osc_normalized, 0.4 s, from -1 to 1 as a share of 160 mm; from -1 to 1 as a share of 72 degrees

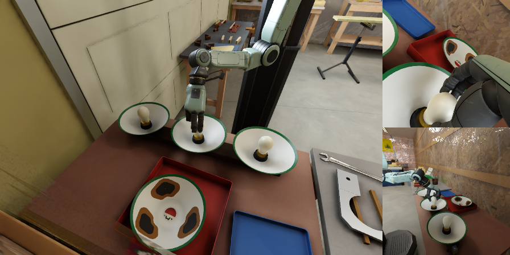R 482 -264 955, -1 0 -100, 99 15 -1, 48, tips 20 24 148, 31 91 150, 8 91 150, -13 49 71. Base. Camera 1023 -114 1460, -69 -23 -69, -32 95 -1

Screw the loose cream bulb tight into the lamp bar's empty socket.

[-0.005, 0.001, -0.004, 0.002, -0.003, -0.388, 0.42, 0.000, 0.000, 0.000, 0.000, 0.000, 0.000, 0.000, 0.000, 0.000, 0.000, 0.010, -0.013, 0.000, 0.000, 0.000]
